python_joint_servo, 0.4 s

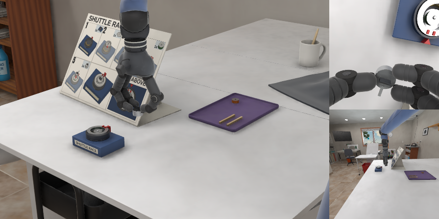R joints 98 34 -116 78 -71 11 128, 900 -309 98, -1 0 -100, 99 10 -1, 18, tips 0 -21 158, 15 19 160, -15 20 160. Torso joints 844. Base. Camera -76 735 685, 60 -71 -38, -77 -64 -1
arm.servo_j([1.711, 0.599, -2.018, 1.357, -1.240, 0.189, 2.233])
arm.gripper.move(0.018)
arm.move_thumb(0.000, -0.021, 0.158)
arm.move_index(0.015, 0.019, 0.160)
arm.move_middle(-0.015, 0.020, 0.160)
torso.move(0.844)
base.move(0.000, 0.000, 0.000)

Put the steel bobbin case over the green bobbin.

arm.servo_j([1.692, 0.433, -2.037, 1.189, -1.223, 0.248, 2.155])
arm.gripper.move(0.004)
arm.move_thumb(0.000, -0.016, 0.156)
arm.move_index(0.015, 0.016, 0.158)
arm.move_middle(-0.015, 0.017, 0.158)
